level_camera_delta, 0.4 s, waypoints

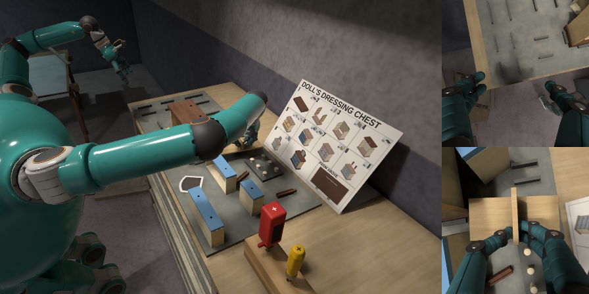R 77 610 835, -12 93 35, 94 0 34, 3, tips 0 -10 145, 12 10 146, -12 10 147. L -420 478 1171, 42 90 8, 20 -1 -98, 101, tips 0 60 146, 12 -58 147, -12 -58 147. Base. Camera 689, 0 60 80, 100 0 0

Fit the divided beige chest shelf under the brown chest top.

R498348500500496498497t500513493i500490496m500490496 L511500485489496494509t500504500i500495500m500495500 B500500500
